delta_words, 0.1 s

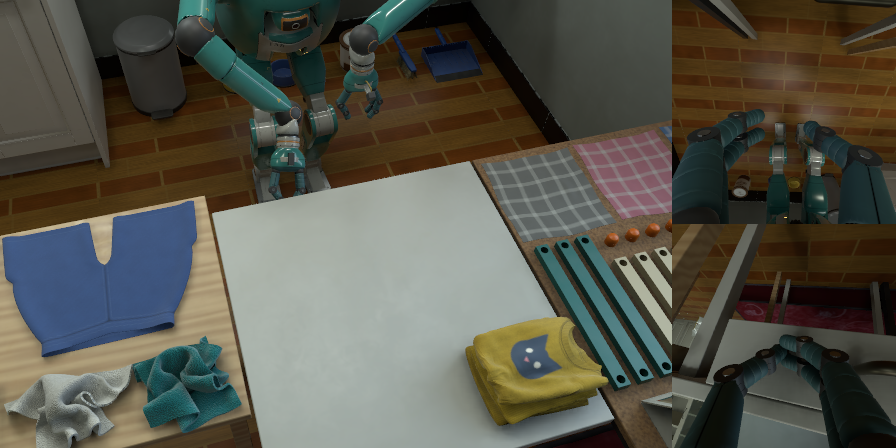R -98 1286 1054, 0 64 -77, 96 21 17, 0, tips 0 -6 145, 12 3 146, -12 3 145. L 88 1173 1288, 0 100 0, -96 0 -28, 43, tips 0 31 145, 12 -29 147, -12 -29 146. Base. Camera 1993, 2 79 61, 100 -2 0

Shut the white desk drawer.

R right 1 up 1 near 7 tipaway 0t500503499i500499500m500500500 L right 0 open 1t500500499i500500499m500501500 B500500500
